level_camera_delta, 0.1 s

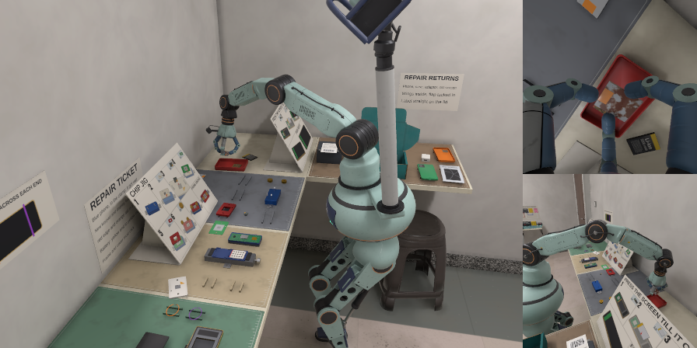R -205 819 1838, -16 98 -16, 13 18 98, 38, tips 0 -24 131, 26 13 132, -26 13 132. Base. Camera 897, -1 45 89, 100 3 0

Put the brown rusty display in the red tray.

R498525515500504501486t500500500i494499498m506499498
